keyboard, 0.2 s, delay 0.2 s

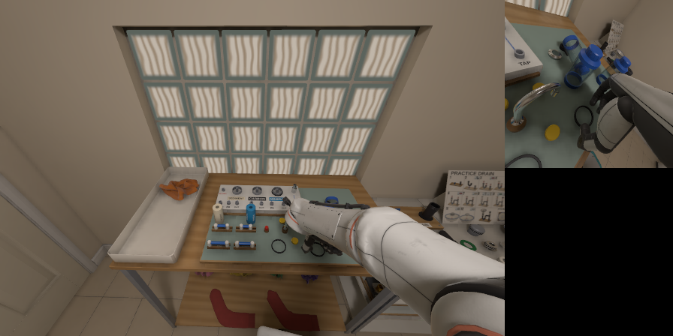R 258 657 385, -2 100 -2, 94 2 33, 32, tips 22 30 159, 22 104 161, 9 62 106, -14 57 94, -30 55 85. Base. Camera 697, 0 58 81, 100 0 0

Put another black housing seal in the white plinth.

> a1 f5 x1
